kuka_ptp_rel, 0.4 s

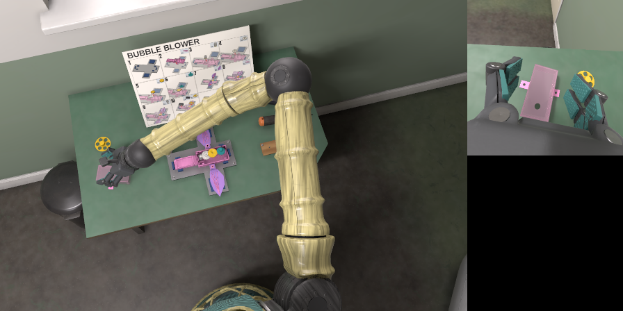R joints 109 36 51 113 56 23 52, 761 -10 830, 43 51 -74, 76 -65 0, 83. Torso joints 580. Base. Camera 155 -78 2141, 28 -21 -94, -61 -79 0

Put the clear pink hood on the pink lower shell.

PTP_REL {A1 -3.71, A2 0.30, A3 1.09, A4 -0.97, A5 -4.21, A6 0.50, A7 1.72}
GRIP(64.6)
